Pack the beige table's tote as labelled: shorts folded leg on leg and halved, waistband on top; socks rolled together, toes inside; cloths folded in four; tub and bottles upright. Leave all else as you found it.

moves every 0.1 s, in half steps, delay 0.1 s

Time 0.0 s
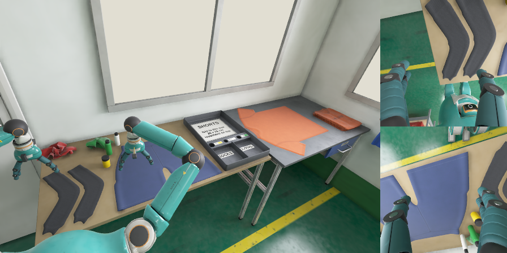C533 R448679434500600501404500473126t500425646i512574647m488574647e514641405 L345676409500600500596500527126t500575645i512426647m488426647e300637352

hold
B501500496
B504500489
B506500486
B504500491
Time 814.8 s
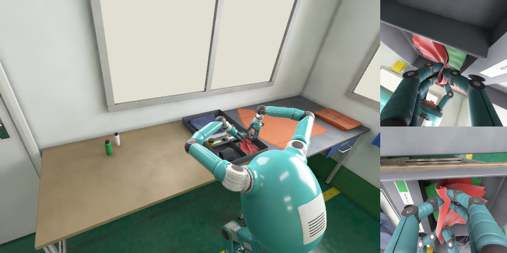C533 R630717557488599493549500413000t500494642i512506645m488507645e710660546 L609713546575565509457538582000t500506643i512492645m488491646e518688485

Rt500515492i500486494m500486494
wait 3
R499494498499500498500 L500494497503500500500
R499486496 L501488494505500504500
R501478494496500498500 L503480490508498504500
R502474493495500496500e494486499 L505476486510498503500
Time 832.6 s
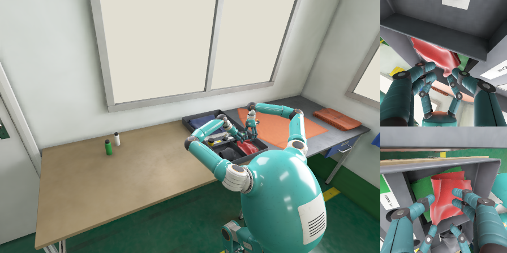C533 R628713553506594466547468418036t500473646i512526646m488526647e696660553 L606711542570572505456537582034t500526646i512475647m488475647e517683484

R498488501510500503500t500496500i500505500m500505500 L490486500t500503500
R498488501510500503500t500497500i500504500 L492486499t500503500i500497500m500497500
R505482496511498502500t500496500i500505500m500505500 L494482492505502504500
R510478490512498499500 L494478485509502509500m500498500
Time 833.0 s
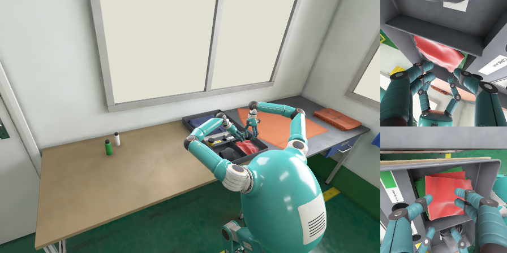C533 R628711553505596473548474416044t500469646i512530647m488530647e698658552 L605708541569572505456536582040t500529646i512472647m488472647e516681483

R512476486512500499500t500495500i500505500m500505500 L494476482513502511500t500501500
R511476487512500499500 L494476482513502511500t500501500i500499500
R512476489510498497500t500495500i500505500m500505500 L494476482510502510500
R512478489510498497500e510482490 L493478480510500510500t500501500i500499500m500499500
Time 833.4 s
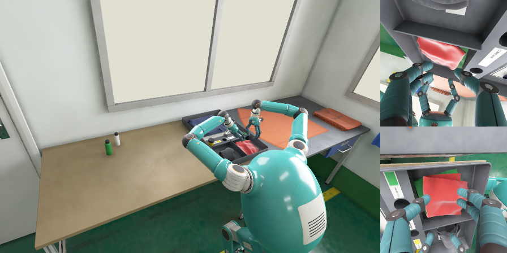C533 R630705550506598481548481414053t500464646i512535647m488534647e700656550 L603703538563577511455525586042t500530646i512471647m488471647e513675481

R512478489512498499500t500495500i500505500m500505500 L493476480511500509500i500499500
R511478487510498500500i500503500m500503500 L494478482511502509500
R507486492 L497486490
R503496498502500499500t500499500
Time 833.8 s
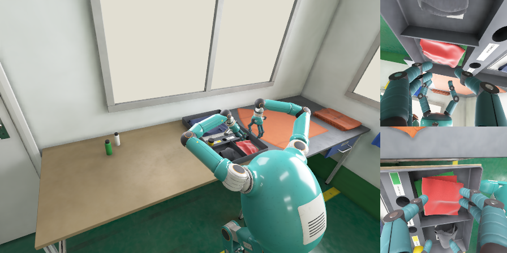C533 R633701548506599488549487414061t500460646i512538647m488538647e702653548 L602699534558579517454515587043t500531646i512470647m488470647e511670479

hold
hold
hold
hold
R504500495498502501500t500499500i500502500m500502500
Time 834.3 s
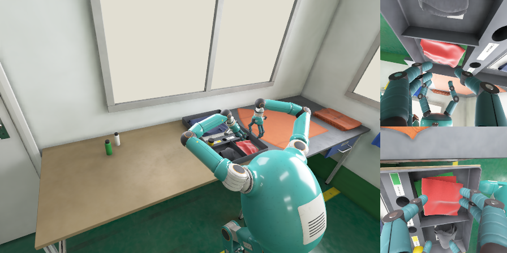C533 R633701548507599488549487414061t500460646i512538647m488538647e702653548 L602699534559579517454516587043t500531646i512470647m488470647e511670479

R507500490497504500500t500496500i500504500m500504500
R511500482497506500500i500505500m500505500
R515502477497506500500
R518502474497506500500t500495500i500505500m500505500
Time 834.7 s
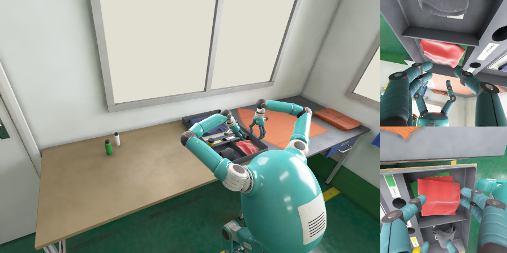C533 R635701544506599487546485412069t500457646i512543647m488543647e705653547 L602699534559579517454516587043t500531646i512470647m488470647e511670479

R517502473497508500500
R516504474496508501500t500494500i500506500m500506500
R517504475496508501500i500504500m500504500
R517504475497508500500t500494500i500506500m500506500
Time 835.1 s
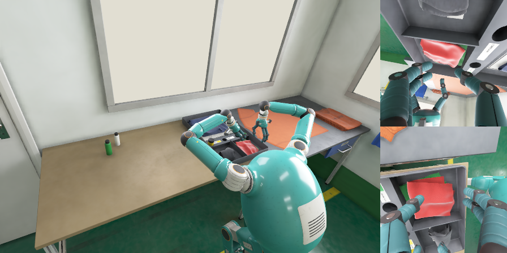C533 R638702538505599484540483410080t500451646i512548647m488548647e709654545 L602699534559579517454516587043t500531646i512470647m488470647e511670479

R518504474497508500500t500497500i500503500m500503500
R517506475496508501500t500494500i500506500m500506500
R516506474497508502500t500497500i500503500m500503500
R516506474498508501500t500493500i500507500m500507500
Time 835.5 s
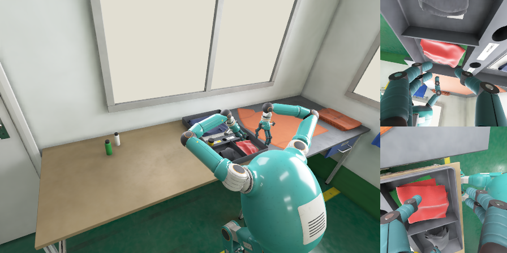C533 R642703533503598482535482408090t500446646i512553647m488553647e714654542 L602699534559579517454516587043t500531646i512470647m488470647e511670479

R517508475497508500500t500498500i500502500m500502500
R517510475496508501500t500493500i500507500m500507500
R515512477496506501500t500498500i500503500m500503500
R511516482497508500500t500492500i500508500m500508500
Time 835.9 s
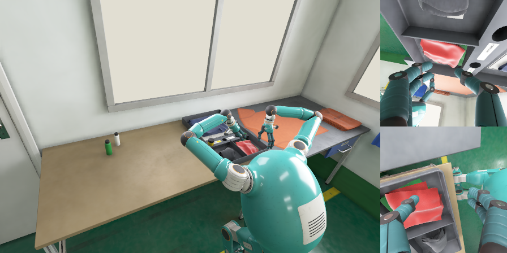C533 R645705527502598479530480407101t500440646i512559647m488559647e719655538 L602699534559579517454516587043t500531646i512470647m488470647e511670479

R509522486498508501500
R506528491498504501500
R503530498
R500530500
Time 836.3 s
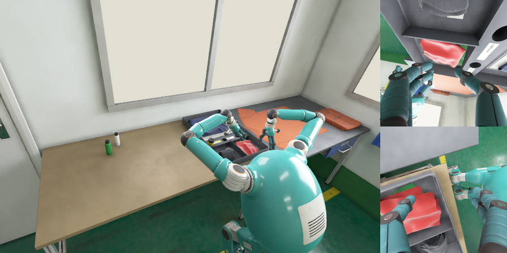C533 R647712525501598478526479406112t500434646i512564647m488564647e721656537 L602699534559579517454516587043t500531646i512470647m488470647e511670479

R500528500
R500522500
R500514500
hold
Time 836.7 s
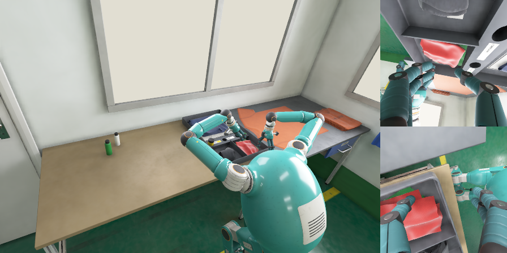C533 R647716525501598478526479406112t500434646i512564647m488564647e721657537 L602699534559579517454516587043t500531646i512470647m488470647e511670479

R500502500
hold
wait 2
R502504499
R502508499
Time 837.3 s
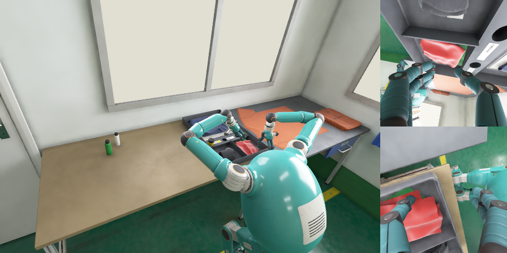C533 R647717525501598478526479406112t500434646i512564647m488564647e721657537 L602699534559579517454516587043t500531646i512470647m488470647e511670479

R503510498
R503508498
R502508499500502500500
R500510497
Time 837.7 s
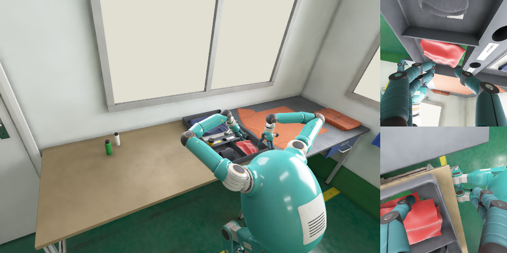C533 R647719524500598478526479406112t500434646i512564647m488564647e722658537 L602699534559579517454516587043t500531646i512470647m488470647e511670479

R502510496
R503508498
hold
R500502500
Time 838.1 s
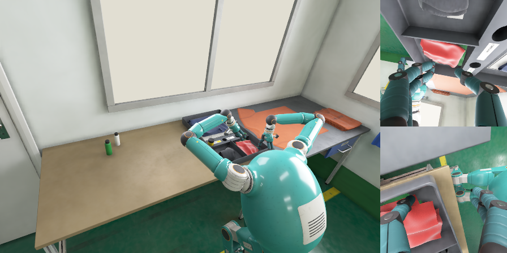C533 R648721524501598478526479406112t500434646i512564647m488564647e722658537 L602699534559579517454516587043t500531646i512470647m488470647e511670479

hold
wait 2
R500500500500500503500
hold
R502502499
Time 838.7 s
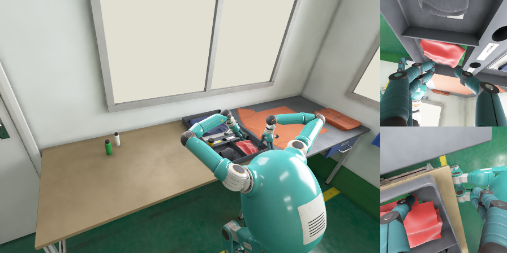C533 R648721524499598478526479406112t500434646i512564647m488564647e723658536 L602699534559579517454516587043t500531646i512470647m488470647e511670479

hold
R499502498
R499502498
R500504500
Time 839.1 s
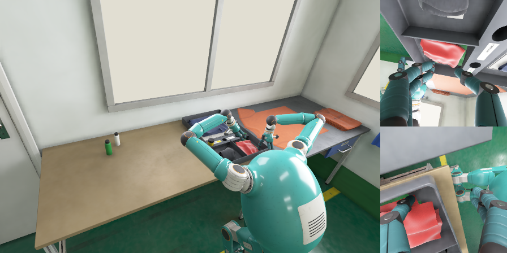C533 R648721524499598478526479406112t500434646i512564647m488564647e722658536 L602699534559579517454516587043t500531646i512470647m488470647e511670479

Rt500502500i500499500m500499500
R500502497t500505500i500498500
R499502496t500503500m500498500
R499502496t500504500i500498500
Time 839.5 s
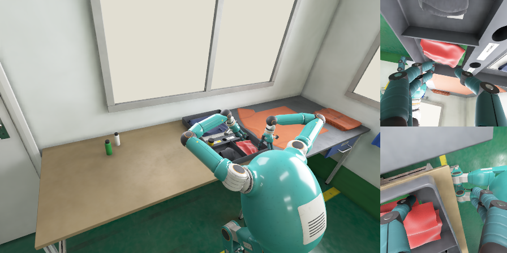C533 R648722523499598478526479406108t500438646i512562647m488563647e722658536 L602699534559579517454516587043t500531646i512470647m488470647e511670479

R502502496t500510501i500493501m500493501
R502504496t500501500i500499500m500501500
R499502496t500506501i500494501m500494501
R499502496t500498499i500499499m500500499
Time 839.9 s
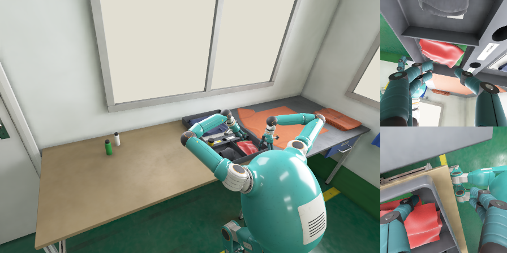C533 R648722522499598479526479406099t500442646i512558647m488559648e722658536 L602699534559579517454516587043t500531646i512470647m488470647e511670479

R499502496t500502500i500498500m500498500
R501502494t500511501i500491501m500492501
Rt500502500i500498500m500497500e502550513 Le499492498
R501500494i500499499m500498499e499570523
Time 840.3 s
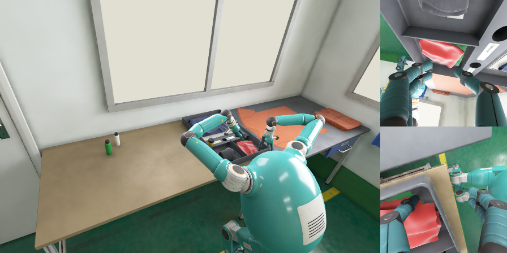C533 R648721522500598479526480406089t500448646i512552648m488554648e722660537 L602699534558579516454516587043t500531646i512470647m488470647e511670479

R498510494t500499499i500501499
R499514491t500510500i500493500m500494500
R500508493498502501500t500501500i500500499m500501500
R498502494t500505500i500495500m500495500
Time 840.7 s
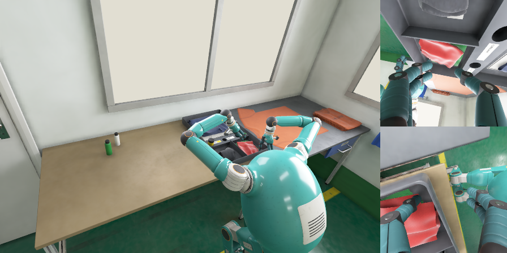C533 R647722521500598478526479406083t500451646i512550647m488552647e722669540 L602699534559579516454516587043t500531646i512470647m488470647e511669478

R496500495t500498499i500500499m500498499
R498502494t500501500i500497500m500498500
R499502496t500508500i500491500m500493500
R498500497t500501500i500498500m500498500
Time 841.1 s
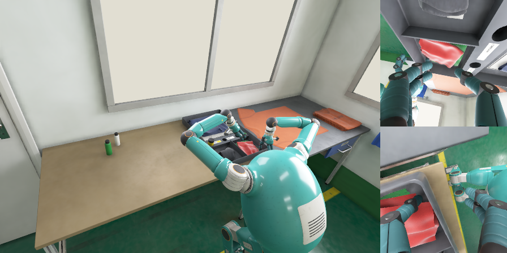C533 R647722519500598478526479406081t500451646i512548646m488550647e721670541 L602699534559579517454516587043t500531646i512470647m488470647e511669478

Rt500506500i500494500m500493500
R499500498t500497500i500503500m500501500
hold
hold
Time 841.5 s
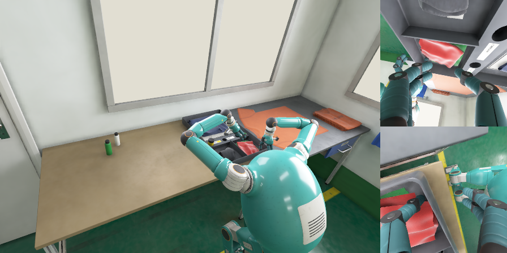C533 R646722519500598478526479406076t500453646i512546647m488547647e720673542 L602699534559579517454516587043t500531646i512470647m488470647e511669478

hold
R498492497500496497500e474574526
R499486498500498500500e458634533
R501488502e472586516
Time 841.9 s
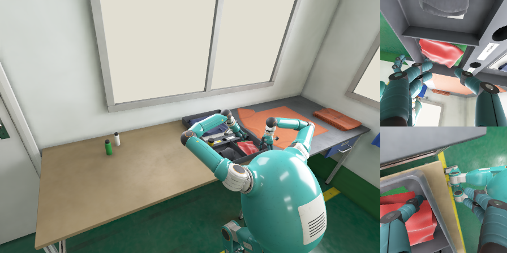C533 R646720519500598478527479406079t500452646i512547647m488548647e716687546 L602699534559579517454516587043t500531646i512470647m488470647e511669478

R503482500500502500500i500499500m500499500e492504503
R500460497e503448500
R499444498e506428498
R498438501e500438500
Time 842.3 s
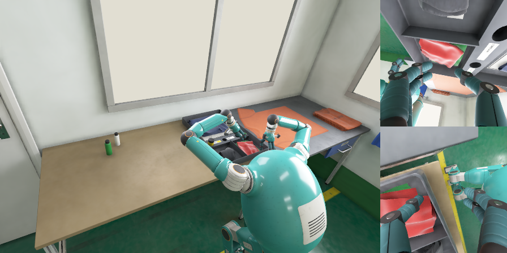C533 R646711519500598479526479406078t500451646i512547647m488547647e716680546 L602699534559579517454516587043t500531646i512470647m488470647e511669478

R498438501500498500500t500501500i500499500
R498444504507494500500t500505500i500496500m500497500
R494452512513488501500t500500499i500499500m500500499e472472513
R483462525517482503500t500506500i500495500m500495500e471466511
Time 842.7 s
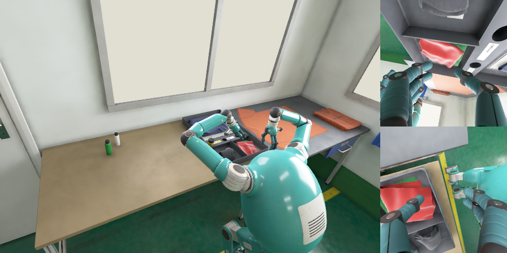C533 R645699521500599485533486406074t500454645i512545647m488546647e711673548 L602699534559579517454516587043t500531646i512470647m488470647e511669478

R476470538520480503500t500501500i500499500m500498500e469470512
R469476545518482501500t500504500i500496500m500496500e469472512
R470482544516484501500t500501500i500499500m500499500e478470507
R479492533511488502500t500500499i500499500e485484503
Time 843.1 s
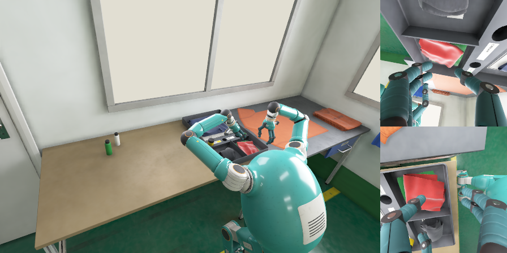C533 R639694530501600498545498411069t500457646i512542647m488543647e705666551 L602699534559579517454516587043t500531646i512470647m488470647e511669478

R488498521507494502500t500499500i500501500e493492500
R494500509503498500500
hold
hold
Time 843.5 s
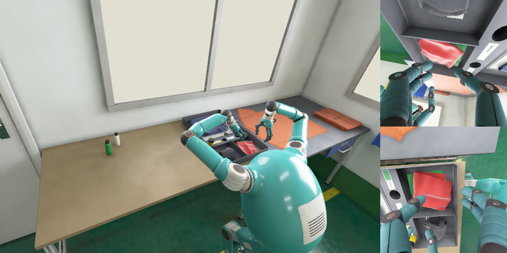C533 R638694532500600500546500411070t500456645i512543647m488543647e704665551 L602699534559579517454516587043t500531646i512470647m488470647e511669478

R502500489497500500500
R504502475493500498500e502488496
R502504462489500495500e498482497
R502506452484500495500e496490501
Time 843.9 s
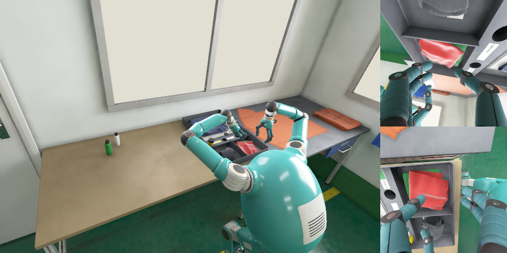C533 R638694527502600495546495412070t500456645i512543647m488543647e704663551 L602699534559579516454516587043t500531646i512470647m488470647e511669478

R502514449481500494500
R501520454480502493500
R498530464477502492500
R497538472478500494500
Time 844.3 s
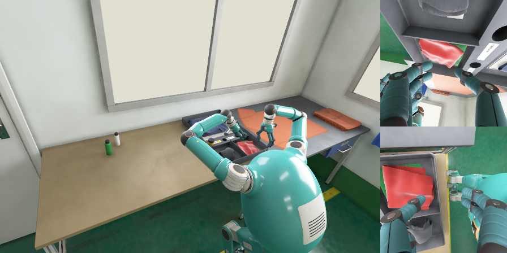C533 R638699517507598480545479413070t500456645i512543647m488543647e701665552 L602699534559579517454516587043t500531646i512470647m488470647e511669478

R495546484486500495500
R497552492
R499554498
R500552500
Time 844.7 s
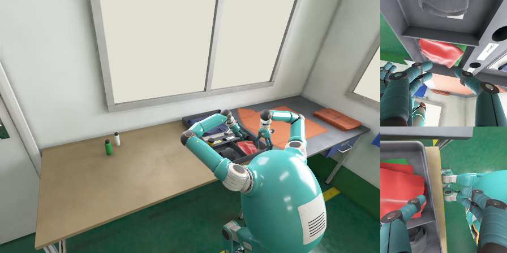C533 R638710514509596474544472415070t500456645i512543647m488543647e701671553 L602699534559579517454516587043t500531646i512470647m488470647e511669478

R500540500
R500524500
hold
R500502500
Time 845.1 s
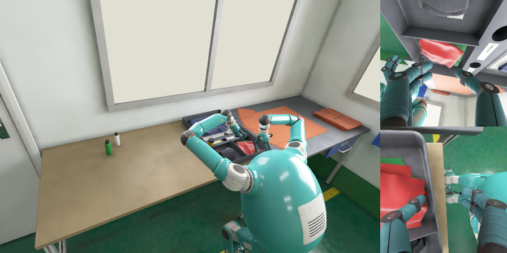C533 R638716514509596474545473415070t500456645i512543647m488543647e702674553 L602699534559579517454516587043t500531646i512470647m488470647e511669478

R500500500
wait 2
R499504498
R499510498
R499512498498500501500
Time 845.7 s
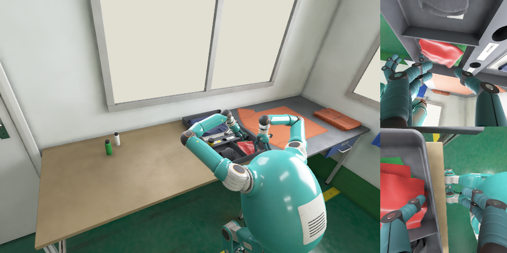C533 R638717514509596474545473415070t500456645i512543647m488543647e702674553 L602699534559579517454516587043t500531646i512470647m488470647e511669478

R499510498
R499510498
R499512498
R500510500
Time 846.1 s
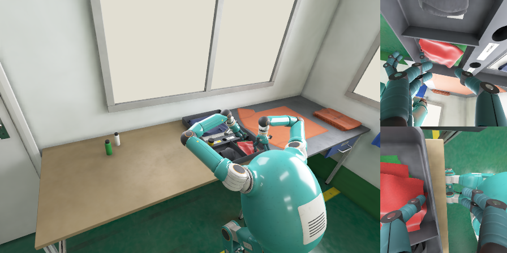C533 R637720514509596473545472415070t500456645i512543647m488543647e702676553 L602699534559579517454516587043t500531646i512470647m488470647e511669478

R500506500
R500504500
R500506500
R500506500
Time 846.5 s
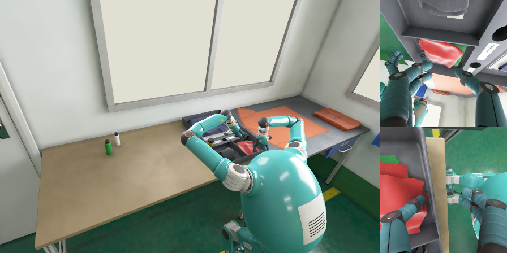C533 R638721514509596473545472415070t500456645i512543647m488543647e702676553 L602699534559579517454516587043t500531646i512470647m488470647e511669478

R498506501
hold
R500504500
R500506500
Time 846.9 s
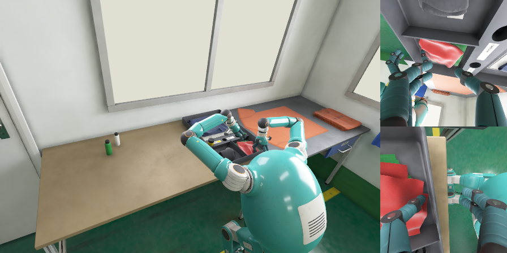C533 R637722514509596474545473415070t500456645i512543647m488543647e702677553 L602699534559579517454516587043t500531646i512470647m488470647e511669478

R500500500
hold
hold
hold
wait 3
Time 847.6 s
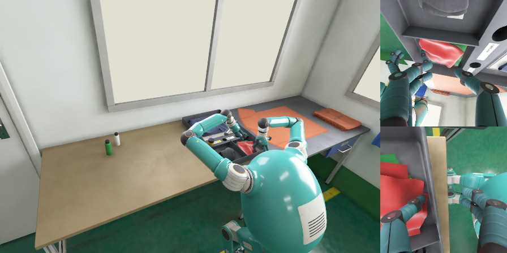C533 R637722514509596474545473415069t500456645i512543647m488543647e702677553 L602699534559579517454516587043t500531646i512470647m488470647e511669478

hold
R500502500
R503502500
R505502504t500499500
R508502507
R508502507
R508502507
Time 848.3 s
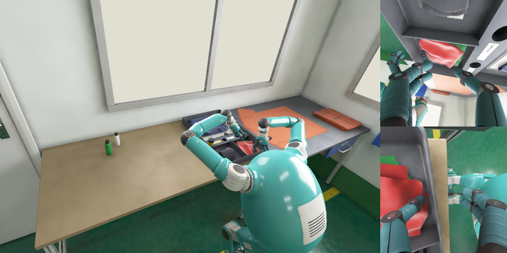C533 R638722515508596474545473415069t500456645i512543647m488543647e704676552 L602699534559579517454516587043t500531646i512470647m488470647e511669478

R508502507
R508502507
R508502507t500498500
R508502507
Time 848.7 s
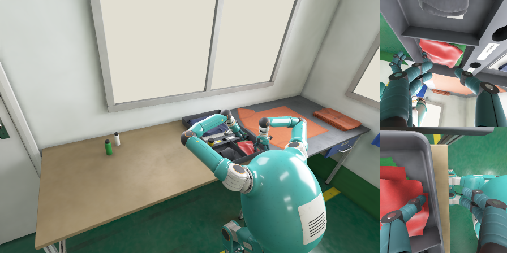C533 R640722516508596474545473415069t500456645i512543647m488543647e707675551 L602699534559579517454516587043t500531646i512470647m488470647e511669478

R508502507
R508502507
R506502505t500498501
R505502504
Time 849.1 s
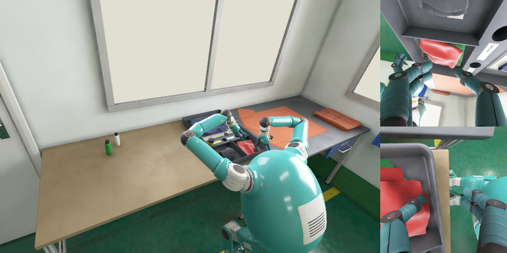C533 R642722518508596474545473415070t500456645i512543647m488543647e709675550 L602699534559579517454516587043t500531646i512470647m488470647e511669478

hold
hold
R501496502 L506500495498502501500t500501500i500499500m500499500
R501486502t500498500i500501500m500501500 L516500488498502504500t500502500i500498500m500498500
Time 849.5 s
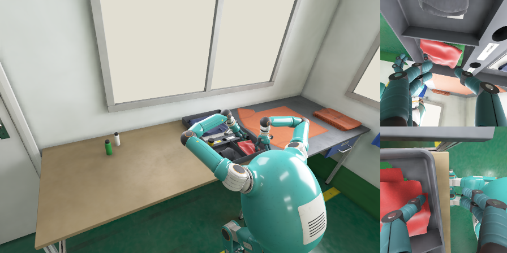C533 R642722518508596474545473415070t500456646i512543647m488543647e709674549 L602699534559579516454516588043t500531646i512470647m488470647e511669479

R504478505498496501500 L527500483498504507500
R506474508500492503500i500502500m500502500 L532500479498506507500t500503500i500497500m500497500
R513476515500490503500 L533498478498506507500
R520482520500490503500i500502500m500502500 L536498478496506508500t500503500i500497500m500497500
